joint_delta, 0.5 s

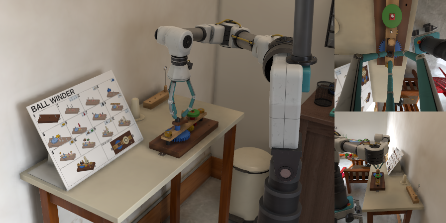R joints 86 58 -75 120 -90 99 108, 412 -188 127, 0 0 -100, -69 72 0, 26, tips 0 -19 200, 17 10 200, -17 10 200. Torso joints 300. Base. Camera 63 1324 869, 23 -88 -43, -97 -25 1

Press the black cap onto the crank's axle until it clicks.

R500500500500500500500479t500512500i492496500m509495500 B500500500
